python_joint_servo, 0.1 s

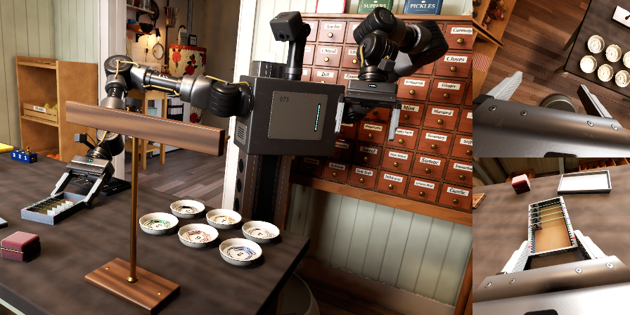R joints 69 120 -108 120 2 -26 -81, 309 -711 20, 71 -41 -57, -50 -86 0, 86. L joints 128 3 -97 88 -70 18 -33, 549 -45 265, 35 -24 -91, -58 -82 0, 110. Torso joints 609. Camera 1209 -581 378, -92 31 -25, 30 95 10
right.servo_j([1.199, 2.096, -1.878, 2.101, 0.030, -0.452, -1.418])
right.gripper.move(0.086)
left.servo_j([2.230, 0.053, -1.693, 1.541, -1.220, 0.310, -0.582])
left.gripper.move(0.110)
torso.move(0.609)

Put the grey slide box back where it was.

right.servo_j([1.199, 2.094, -1.881, 2.099, 0.030, -0.451, -1.418])
right.gripper.move(0.076)
left.servo_j([2.230, 0.052, -1.694, 1.539, -1.220, 0.310, -0.582])
